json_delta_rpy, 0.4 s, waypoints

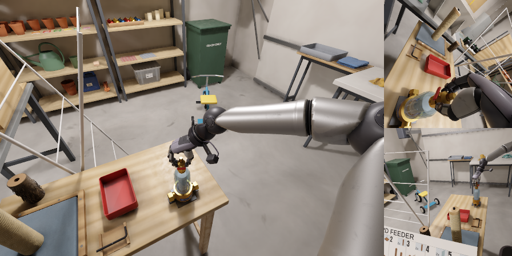R 476 -88 200, 0 -1 -100, 41 91 -1, 18, tips 13 23 104, 20 54 105, 5 54 105, -8 36 47. Base. Camera 131 -25 653, 73 -21 -66, -28 -96 0

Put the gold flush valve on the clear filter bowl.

{"arm": {"position": {"x": 0.1, "y": 0.7, "z": 0.2}, "rotation": {"roll": 1.0, "pitch": 0.1, "yaw": -51.5}, "grip": 0.05, "thumb": {"thumb_x": 1.9, "thumb_y": 19.8, "thumb_z": -6.5}, "index": {"index_x": -1.9, "index_y": -10.9, "index_z": -2.9}, "middle": {"middle_x": -0.5, "middle_y": -10.5, "middle_z": -4.0}, "ring": {"ring_x": 0.0, "ring_y": 0.0, "ring_z": -0.1}}, "base": {"forward": 0.1, "left": 0.0, "turn_left": 0.0}}
